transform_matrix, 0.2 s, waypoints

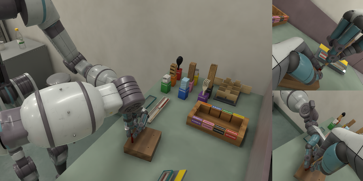R 579 238 149, 0 -1 -100, -47 88 -1, 0, tips 17 46 153, 26 67 155, 9 54 81. L 578 245 84, 47 -81 -35, -87 -50 0, 0, tips 22 -45 153, 25 -68 155, 9 -56 78. Camera 976 -158 706, -56 59 -58, 73 68 0
right matrix: -0.881 -0.474 0.001 0.579 -0.474 0.881 -0.013 0.238 0.006 -0.012 -1.000 0.149; gripper: 0.000; thumb: 0.017 0.046 0.153; index: 0.026 0.067 0.155; middle: 0.009 0.054 0.081
left matrix: 0.169 -0.866 0.470 0.578 -0.303 -0.500 -0.812 0.245 0.938 -0.005 -0.347 0.084; gripper: 0.000; thumb: 0.022 -0.045 0.153; index: 0.025 -0.068 0.155; middle: 0.009 -0.056 0.078

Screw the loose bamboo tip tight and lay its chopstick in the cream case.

right matrix: -0.978 -0.207 0.000 0.580 -0.207 0.978 0.005 0.238 -0.001 0.005 -1.000 0.150; thumb: 0.024 0.063 0.148; index: 0.028 0.052 0.149; middle: 0.009 0.055 0.079
left matrix: 0.169 -0.866 0.471 0.579 -0.303 -0.501 -0.811 0.245 0.938 -0.006 -0.346 0.084; thumb: 0.024 -0.062 0.147; index: 0.028 -0.052 0.149
